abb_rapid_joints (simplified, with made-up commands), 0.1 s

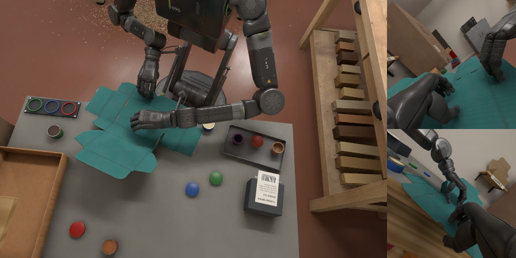R joints 3 28 -57 136 -32 -67 50, 324 -33 9, 44 13 -89, 85 26 46, 34, tips 15 22 124, 21 71 125, 4 71 125, -12 72 122, -27 74 109. L joints 51 39 -67 99 85 -32 -31, 468 8 26, 15 -40 -91, -31 85 -42, 32, tips 15 -25 123, 21 -72 125, 4 -72 125, -12 -73 121, -27 -75 109. Torso joints 282. Base. Camera 776 340 1009, -36 -13 -92, -44 90 4
T_ROB_R: MoveAbsJ [2.9,28.2,-57.4,136.2,-32.0,-67.4,50.3], v10, fine, tool0;
T_ROB_R: g_MoveTo 33.8;
T_ROB_R: Set_thumb [15.2,22.2,124.3];
T_ROB_R: Set_index [20.6,70.7,125.2];
T_ROB_R: Set_middle [4.1,71.4,125.4];
T_ROB_R: Set_ring [-12.4,72.0,121.7];
T_ROB_R: Set_little [-27.3,73.9,109.2];
T_ROB_L: MoveAbsJ [51.4,38.6,-67.0,99.2,85.3,-31.6,-31.1], v10, fine, tool0;
T_ROB_L: g_MoveTo 32.3;
T_ROB_L: Set_thumb [15.2,-24.7,123.1];
T_ROB_L: Set_index [21.0,-72.1,125.3];
T_ROB_L: Set_middle [4.2,-71.9,125.3];
T_ROB_L: Set_ring [-12.5,-73.3,121.5];
T_ROB_L: Set_little [-27.3,-75.2,109.4];
Set_torso [281.8];
Set_base [0.0,0.0,0.0];

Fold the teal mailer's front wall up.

T_ROB_R: MoveAbsJ [6.0,26.7,-55.8,135.7,-27.4,-69.8,48.2], v150, fine, tool0;
T_ROB_R: g_MoveTo 34.5;
T_ROB_R: Set_thumb [15.0,21.4,124.4];
T_ROB_R: Set_index [20.6,70.8,125.2];
T_ROB_R: Set_middle [4.1,71.4,125.2];
T_ROB_R: Set_ring [-12.5,72.2,121.8];
T_ROB_R: Set_little [-27.4,73.4,109.3];
T_ROB_L: MoveAbsJ [50.5,38.1,-67.5,97.9,86.0,-30.9,-32.9], v100, fine, tool0;
T_ROB_L: g_MoveTo 36.3;
T_ROB_L: Set_thumb [14.8,-21.3,124.0];
T_ROB_L: Set_index [21.0,-71.8,125.4];
T_ROB_L: Set_middle [4.2,-72.1,125.4];
T_ROB_L: Set_ring [-12.5,-73.1,121.5];
T_ROB_L: Set_little [-27.1,-75.3,109.4];
